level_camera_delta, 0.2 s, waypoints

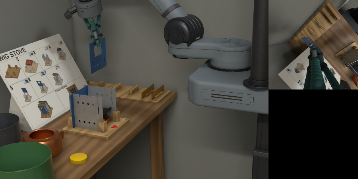R -162 402 1792, 13 94 32, 91 2 -42, 6. Base. Camera 638, -1 32 95, 100 3 0

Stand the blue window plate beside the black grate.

R508489444499500499494 B500500500
